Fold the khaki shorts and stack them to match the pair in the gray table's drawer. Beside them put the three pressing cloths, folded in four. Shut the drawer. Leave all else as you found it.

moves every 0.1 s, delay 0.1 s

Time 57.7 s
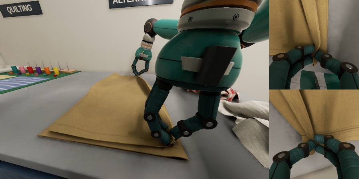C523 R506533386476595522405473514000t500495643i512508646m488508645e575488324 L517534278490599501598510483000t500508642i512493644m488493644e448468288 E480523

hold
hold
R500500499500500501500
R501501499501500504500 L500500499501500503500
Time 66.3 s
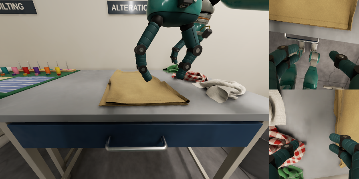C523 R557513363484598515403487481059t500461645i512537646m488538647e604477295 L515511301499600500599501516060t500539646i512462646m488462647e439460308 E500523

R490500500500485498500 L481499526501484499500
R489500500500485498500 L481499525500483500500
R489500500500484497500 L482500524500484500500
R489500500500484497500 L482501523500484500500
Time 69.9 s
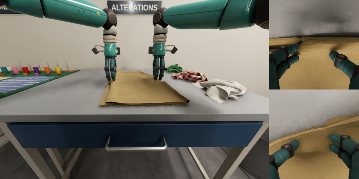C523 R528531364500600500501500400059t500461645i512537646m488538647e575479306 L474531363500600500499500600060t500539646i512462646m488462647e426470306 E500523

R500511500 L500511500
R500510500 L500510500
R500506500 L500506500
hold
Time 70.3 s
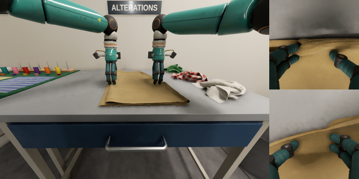C523 R528535364500600500501500400059t500461645i512537646m488538647e575481306 L474535363500600500499500600060t500539646i512462646m488462647e426472306 E500523

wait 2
R500501500
R500502500
R500503500
R500503500t500499500i500501500 L500502500t500501500
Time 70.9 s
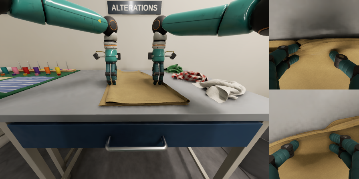C523 R528536364500600500501500400059t500461645i512537646m488538647e575482306 L474535363500600500499500600060t500539646i512462646m488462647e426472306 E500523

R500503500t500501500i500499500 Lt500499500
Rt500504500i500497500m500497500 Lt500495500i500503500m500503500
Rt500508499i500494500m500494500 Lt500491499i500507500m500507500
Rt500509498i500493499m500493499 Lt500489498i500509499m500509499
Rt500509498i500492499m500492499 Lt500489498i500509499m500509499
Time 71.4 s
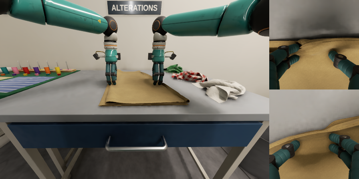C523 R528536364500600500501500400052t500466645i512535646m488535646e574482306 L474535363500600500499500600052t500534645i512466647m488465646e426472306 E500523

Rt500506499 Lt500493499m500507499
Rt500503500i500496500 Lt500497500
Rt500500501i500499501m500498501 Lt500500501i500501500m500502500
Rt500496502i500502501m500501501 Lt500504501i500497501m500499501
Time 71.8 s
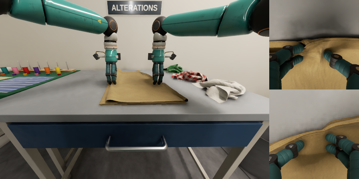C523 R528536364500600500501500400042t500471645i512530646m488530646e574482306 L474535363500600500499500600040t500528645i512472646m488471646e426472306 E500523

Rt500495501i500503501m500502501 Lt500506501i500495501m500497501
Rt500495501 L500501501t500506501m500496501
Rt500495500i500503500m500503500 Lt500506501m500496501
Ri500504501 Lm500496501
Rt500500501i500501500m500500501 Lt500501500i500501500m500499501
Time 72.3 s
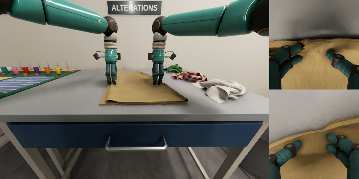C523 R528536364500600500501500400049t500466645i512532646m488532646e574482306 L474535363500600500499500600049t500534646i512468647m488469646e426472306 E500523

Rt500505500i500497500m500497500 Lt500499500
Rt500510498i500493499m500493499 Lt500495499i500504499m500503500
Rt500513497i500490499m500491499 Lt500491498i500506499m500505499
Rm500492499 Lt500488498i500508499m500508499
Rt500505499 Lt500488497i500509498m500510498
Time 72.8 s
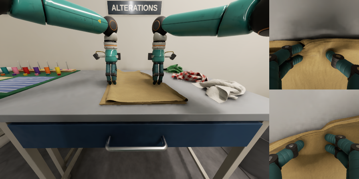C523 R528536364500600500501500400033t500476644i512525646m488527646e574482306 L474535363500600500499500600040t500528644i512472646m488471646e426472306 E500523

Ri500497500 Lt500490498i500508499m500509499
Rt500499501i500499500m500499500 Lt500494499
Rt500497502i500502501m500501501 Lt500498500i500502500
Rt500496502i500503501m500502501 Lt500501501i500500501m500501500
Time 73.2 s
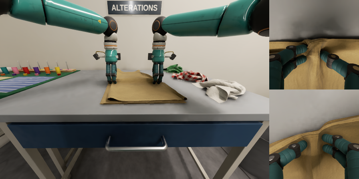C523 R528536364500600500501500400030t500476644i512523646m488524646e574482306 L474535363500600500499500600023t500519643i512479645m488479645e426472306 E500523

Ri500502501 Lt500504502i500498501m500499501
Rt500502500i500498500m500499500 Lt500505502i500497501m500497501
Rt500506498i500495499m500496499 Lt500505502i500497501
Rt500508498i500494499m500494499 Lm500497502
Rt500509498i500493499m500493499 Lt500501500i500499500m500498501
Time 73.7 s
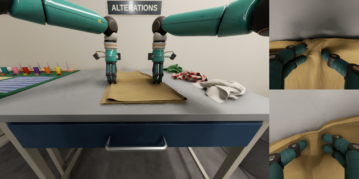C523 R528536364500600500501500400025t500479644i512521646m488522645e574482306 L474535363500600500499500600030t500524645i512477646m488477646e426472306 E500523

Rt500510497i500492498m500492498 Lt500496499i500503499m500502500
Rt500507498m500494499 Lt500492498i500506499m500505499
Rt500503500i500496500m500497500 Lt500491497i500507498m500506498
Rt500500501i500499501m500499501 Lt500490497i500508498m500508498
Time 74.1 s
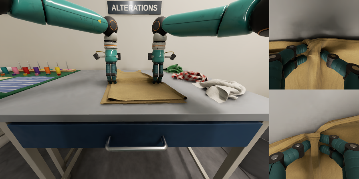C523 R528537364500600500501500400013t500486643i512515644m488517645e575482306 L474535363500600500499500600021t500519644i512480645m488480646e426472306 E500523

Rt500498501i500501501m500500501 Lt500490497i500508498m500508498
Rt500495502i500503501m500503501 Lt500491497i500508498m500508498
Rt500494503i500504502m500502502 Lt500492497i500508498m500507498
Rt500498502i500502501m500500501 Lt500494498m500505499
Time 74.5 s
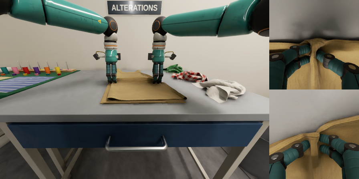C523 R528536364500600500501500400018t500482645i512517646m488518646e575482306 L474536363500600500499500600006t500510641i512487644m488488643e426472306 E500523

Rt500503499i500498500m500498500 Lt500496499i500505499
Rt500511496i500491498m500492498 Lt500498501i500503500m500501501
Rt500513495i500490497m500491497 Lt500500501i500501501m500500501
Rt500509497i500492498m500493498 Lt500501502i500500501m500499502
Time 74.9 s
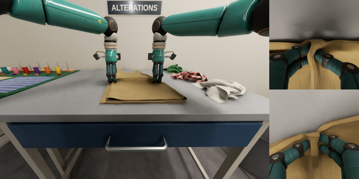C523 R528536364500600500501500400008t500488643i512512645m488514645e575482306 L474535363500600500499500600004t500509642i512488645m488489644e426472306 E500523

Rt500504499i500496499m500496499 Lt500502501
Rt500500501i500499500m500499500 Lt500502501m500499501
Rt500499501i500500501m500500501 Li500500501
Rt500498501i500501501m500501501 Lt500502502m500498501
Rt500501500i500499500m500499500 Lt500500501i500501500m500499500
Rt500509497i500492498m500493498 Lt500491497i500508497m500506498
Rt500518491i500485493m500486494 Lt500482491i500515494m500514495
Rt500522488i500482491m500482492 Lt500477487i500519491m500518492
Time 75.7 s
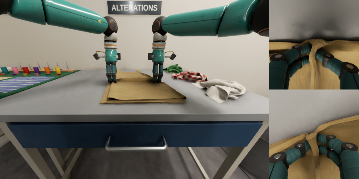C523 R528536364500600500501500400004t500490643i512510645m488512645e575482306 L474535363500600500499500600003t500509643i512489645m488490645e426472306 E500523

Ri500482492 Li500517492
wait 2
R501498501 L500497500
R501494501 L500494500
R500492500 L500492500
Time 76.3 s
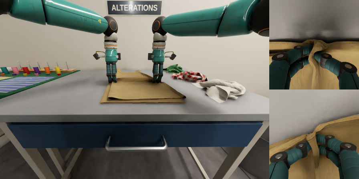C523 R528536364500600500501500400002t500491643i512509645m488511645e574481306 L474534363500600500499500600000t500507643i512492645m488492644e426472306 E500523

R500490500m500483493 L500490500m500516493
R500485500 L499485501
R500480501 L499480501
R500478501 L500478501t500480488
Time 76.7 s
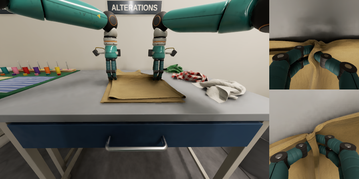C523 R528530364500600500501500400001t500491643i512509645m488510645e575478306 L474529363500600500499500600000t500507643i512492644m488492645e425469306 E500523

R500478501t500521489 L500478501m500516492
R500477501 L500478501
R500479501m500483492 L500479501
R501487500t500521488i500482491 L500487500
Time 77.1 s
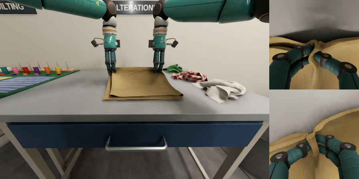C523 R528521364500600500501500400001t500491643i512509645m488510645e574473307 L474520364500600500499500600000t500507643i512492644m488492645e426464306 E500523

Rm500482492 L500496500
Li500516493
hold
hold
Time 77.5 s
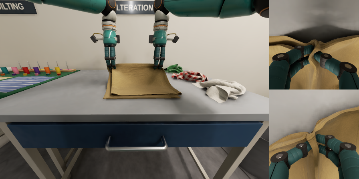C523 R528519364500600500501500400001t500491643i512509645m488510645e574473307 L474517364500600500499500600000t500507643i512493645m488492644e426463306 E500523

hold
R500500500
hold
R500497500 L500498500
R500488501501500500500 L500488501501500500500
R500479502502500500500 L500479502502500500500
R500475502503500500500 L499475502503500500500
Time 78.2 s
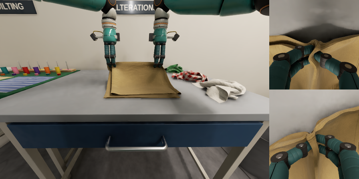C523 R528512365500600502501502400001t500491643i512509645m488510645e574471307 L474511364500600502499498600000t500507643i512493645m488492644e426461306 E500523

R500475502 L499475502
R500475502502500500500 L500474502502500500500
R500475502502500500500e499484500 L500475502502500500500
R500475502502500500500e500482499 L500475502502500500500
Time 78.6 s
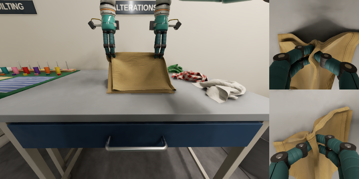C523 R528503366500600505501505400001t500491643i512509645m488510645e573465308 L474502365500600505499495600000t500507643i512493645m488492644e426455306 E500523

R500475502502500500500 L500476502502500500500
R500475502503500500500 L500476502503500500500
R500475502e499481498 L499475502
R501475502502500500500e500479497 L500474502502500500500
